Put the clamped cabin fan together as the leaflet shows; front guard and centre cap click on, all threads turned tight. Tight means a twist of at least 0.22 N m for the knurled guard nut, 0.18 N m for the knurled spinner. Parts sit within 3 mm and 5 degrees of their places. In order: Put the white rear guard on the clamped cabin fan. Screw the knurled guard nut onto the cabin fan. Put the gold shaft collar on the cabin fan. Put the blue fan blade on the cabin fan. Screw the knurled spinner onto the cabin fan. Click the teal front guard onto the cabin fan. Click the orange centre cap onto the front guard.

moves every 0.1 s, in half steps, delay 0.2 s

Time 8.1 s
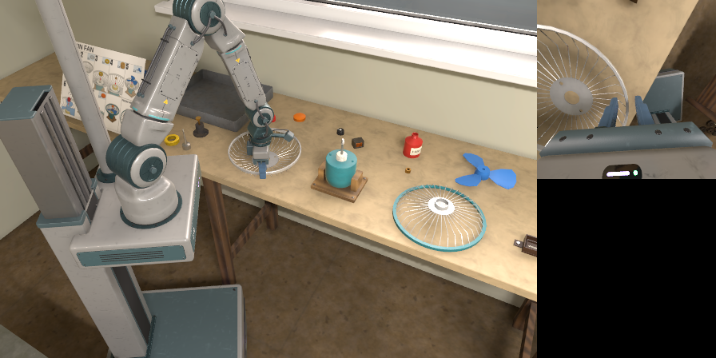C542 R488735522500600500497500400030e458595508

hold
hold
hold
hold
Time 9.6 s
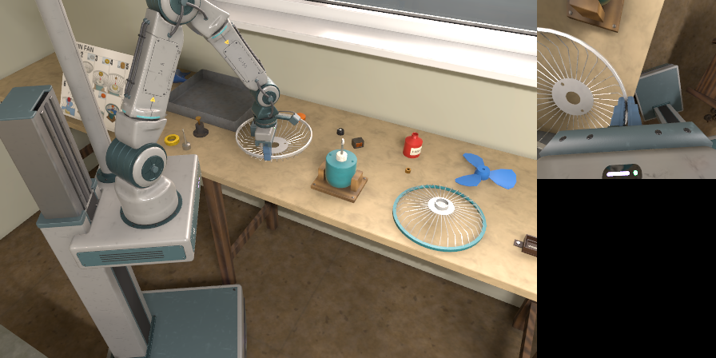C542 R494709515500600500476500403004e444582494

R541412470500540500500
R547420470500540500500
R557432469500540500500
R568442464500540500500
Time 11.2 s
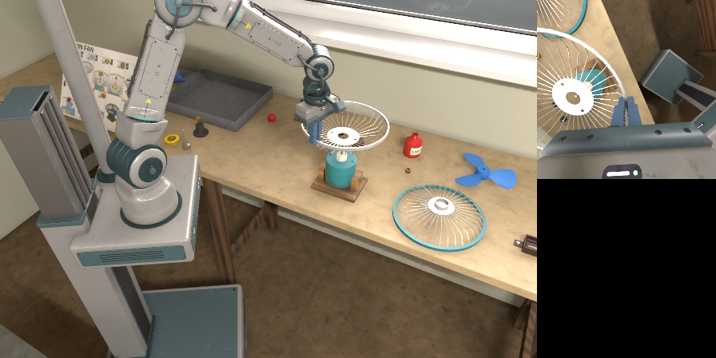C542 R526685496499600499424499435004e451583491

hold
R500526500505500495500
R498552500509500492500
R495574497510500490500
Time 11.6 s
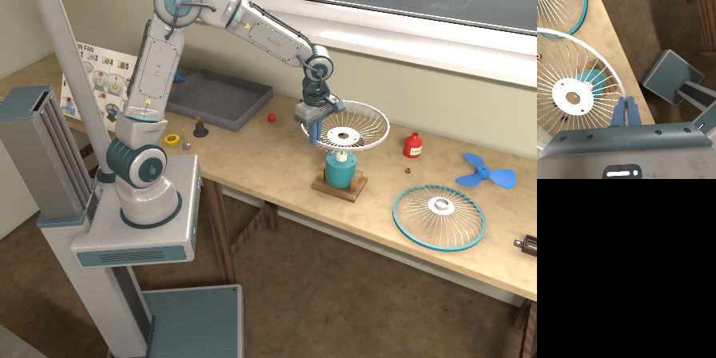C542 R526686496501600501424501435004e450583490

R495576495510500490500
R495564495508500490500
R497546496
R500528500504500497500
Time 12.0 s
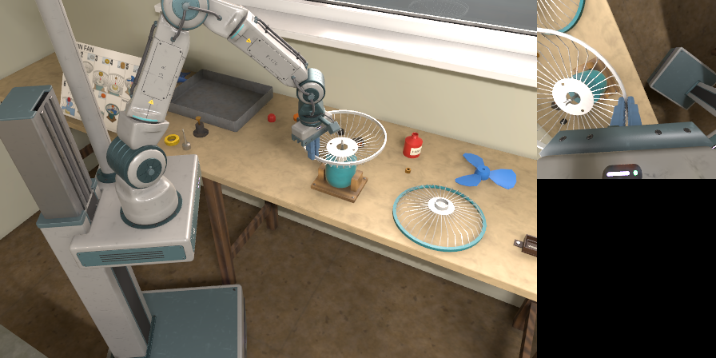C542 R525701495507600507424510436004e455585490

R500518500
R500510500
R500508502
R503504504
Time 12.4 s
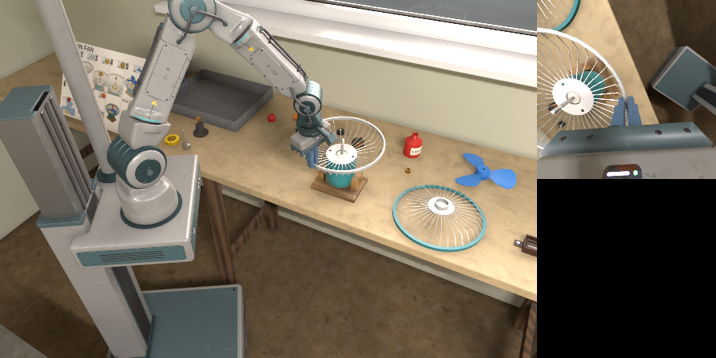C542 R525705495508599508424511436004e457586490

R505504503
R505500503498500500500
hold
R502498502498500500500
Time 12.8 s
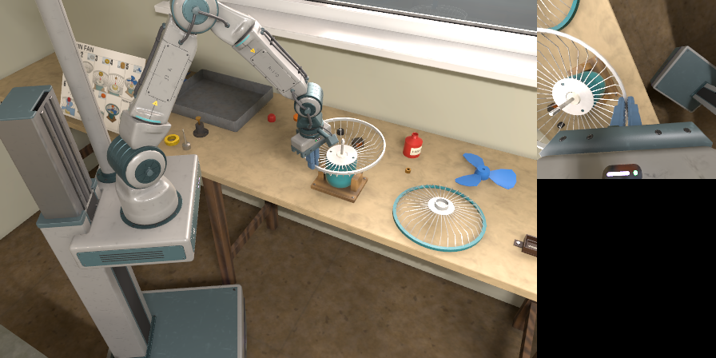C542 R526707496508599508424511436004e458587491

hold
hold
hold
R502498502497500505500
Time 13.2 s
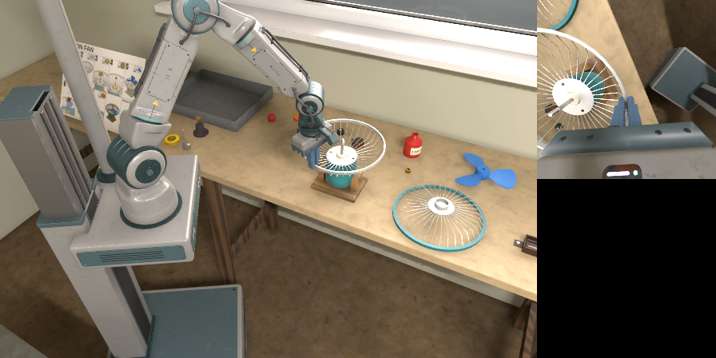C542 R526706496507600506424509435004e459588492

R503496504493500507500
R502498502493502507500
R500502500
R500508500500500500500
R500510500
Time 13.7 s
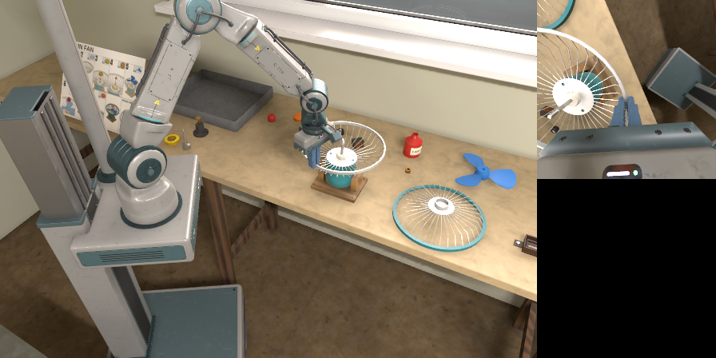C542 R526706496502600502424503436004e459589494

R500508500
hold
hold
hold
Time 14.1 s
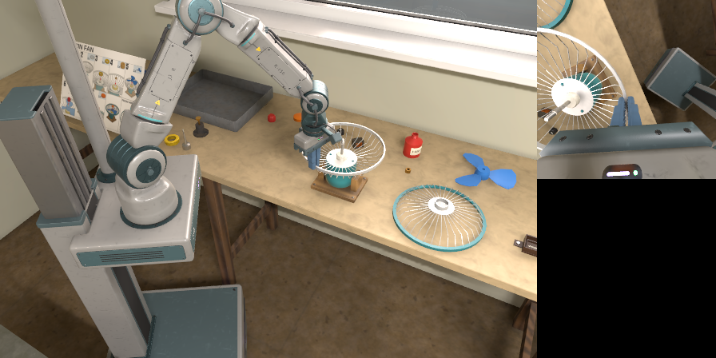C542 R526707496502600502424503435004e460590495

R500500500
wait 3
R500500500500500500526
hold
hold
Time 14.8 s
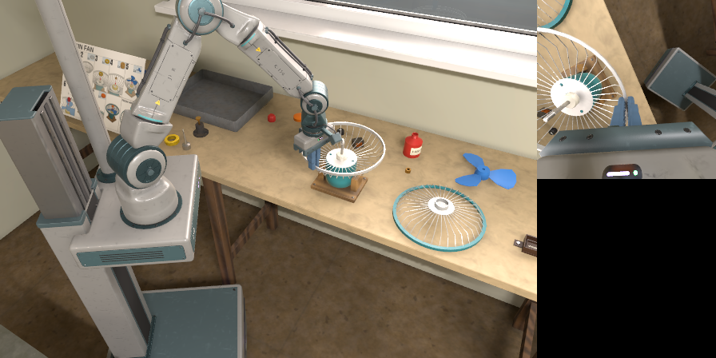C542 R526708496502600502424503435004e460590495

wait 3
R500478500
R494458503500498500540
R474452523500488500540
R448466549500478502540
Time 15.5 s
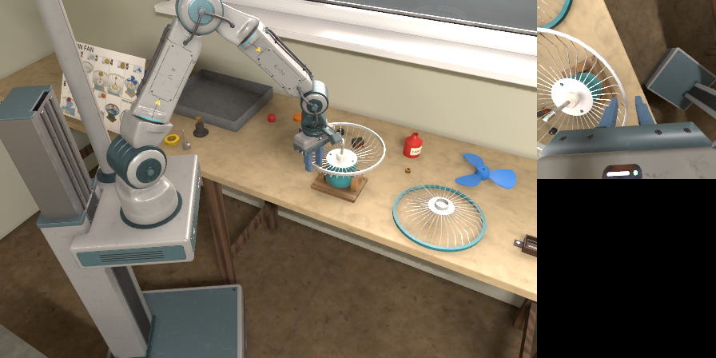C542 R526707496502600502424503436030e460589495

R428484569498464502500
R417498577498454500500
R414506582500446500500
R414510582500442500500
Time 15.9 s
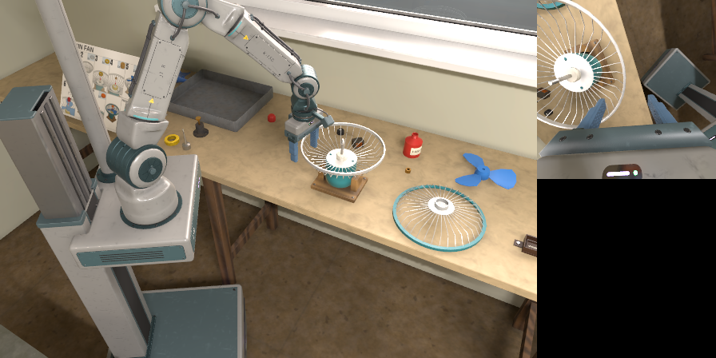C542 R518699505501600502433502425076e451584493

R414512582500438502500
R412514582500436502500
R412514580500434500500
R411514576500432500500
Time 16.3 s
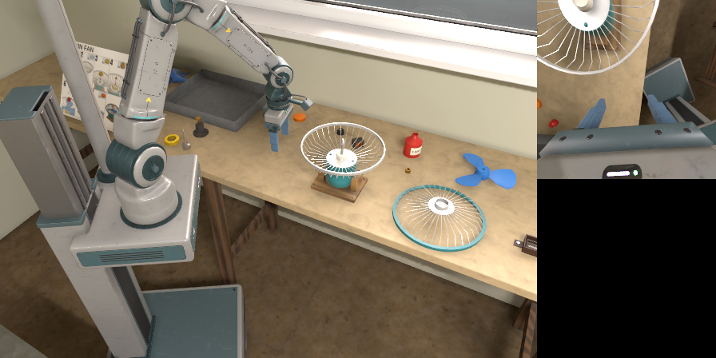C542 R500701521501600502468502405076e443582495

R412514574500430500500
R412514570500430502500
R411514566500430502500
R411514564500430500500
